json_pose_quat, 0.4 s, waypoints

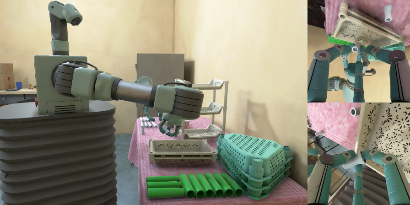R 485 -68 132, 2 57 -82, -67 -60 -44, 18, tips 0 -16 146, 13 8 145, -16 9 146. L 483 33 181, 0 -70 -71, 80 42 -42, 35, tips 0 26 147, 22 -13 147, -22 -12 146. Base. Camera -30 -961 459, 43 88 -17, 90 -44 1
{"right": {"position": [0.485, -0.068, 0.132], "rotation": [0.284, -0.890, 0.343, 0.101], "gripper": 0.018, "thumb": [0.000, -0.016, 0.146], "index": [0.013, 0.008, 0.145], "middle": [-0.016, 0.009, 0.146]}, "left": {"position": [0.483, 0.033, 0.181], "rotation": [0.169, 0.415, 0.826, -0.341], "gripper": 0.035, "thumb": [0.000, 0.026, 0.147], "index": [0.022, -0.013, 0.147], "middle": [-0.022, -0.012, 0.146]}, "base": [0.000, 0.000, 0.000]}

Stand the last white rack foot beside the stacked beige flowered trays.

{"right": {"position": [0.485, -0.016, 0.139], "rotation": [0.329, -0.801, 0.461, 0.193], "gripper": 0.003, "thumb": [0.000, -0.007, 0.142], "index": [0.007, 0.005, 0.143], "middle": [-0.006, 0.000, 0.140]}, "left": {"position": [0.483, 0.032, 0.181], "rotation": [0.171, 0.414, 0.826, -0.342], "index": [0.022, -0.013, 0.146], "middle": [-0.021, -0.012, 0.146]}}
